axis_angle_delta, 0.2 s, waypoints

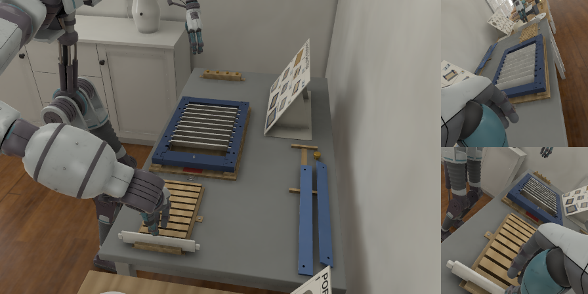R 456 -585 888, 0 -5 -100, 1 100 -5, 13, tips 21 41 153, 29 75 155, 6 75 154. L 342 431 993, 1 0 -100, -46 89 0, 50, tips 22 -23 153, 29 -93 155, 6 -93 154. Base. Camera 758 -1328 1736, -13 80 -59, 99 16 0

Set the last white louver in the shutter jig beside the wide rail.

right position: 0.0 -0.1 -2.5; rotation: -0.97 -0.25 0.02 0.9; gripper: 1.3; thumb: 0.0 0.0 0.0; index: 0.0 0.0 0.0; middle: 0.0 0.0 0.0
left position: 0.0 0.0 0.0; gripper: 5.0; thumb: 0.0 0.0 0.0
base: 0.0 0.0 0.0
